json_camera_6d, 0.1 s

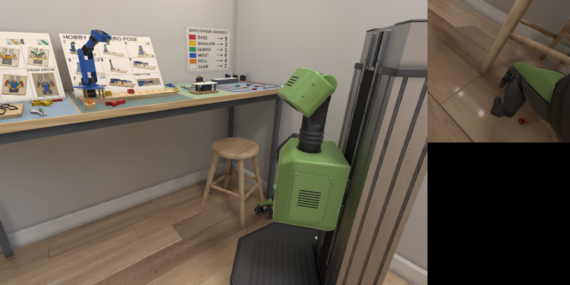R 296 455 1374, -10 98 16, -80 -18 57, 15, tips 17 26 107, 17 68 108, 6 44 75, -10 40 66. Base. Camera 990, 0 -93 -37
{"arm": {"position": [0.296, 0.455, 1.374], "rotation": [-0.587, 0.067, -0.807, -0.803, -0.175, 0.570], "gripper": 0.015, "thumb": [0.017, 0.026, 0.107], "index": [0.017, 0.068, 0.108], "middle": [0.006, 0.044, 0.075], "ring": [-0.010, 0.040, 0.066]}, "base": [0.000, 0.000, 0.000]}

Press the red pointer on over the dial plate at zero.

{"arm": {"position": [0.340, 0.439, 1.414], "rotation": [-0.648, 0.166, -0.743, -0.762, -0.139, 0.633], "gripper": 0.015, "thumb": [0.017, 0.026, 0.107], "index": [0.017, 0.068, 0.108], "middle": [0.006, 0.044, 0.075], "ring": [-0.010, 0.040, 0.067]}, "base": [0.000, 0.000, 0.000]}
